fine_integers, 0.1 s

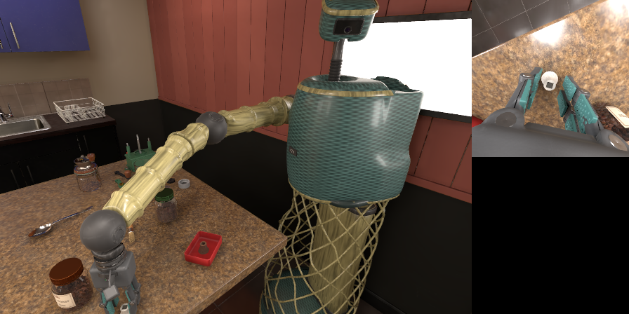R 863 350 44, 1 0 -100, 97 -25 1, 42. Base. Camera 730 838 637, -29 -86 -41, -95 32 0
86297,35013,4411,24797,19266,113,4164,0,0,0

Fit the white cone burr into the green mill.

86215,35039,4092,24806,19243,136,4164,-2,0,3
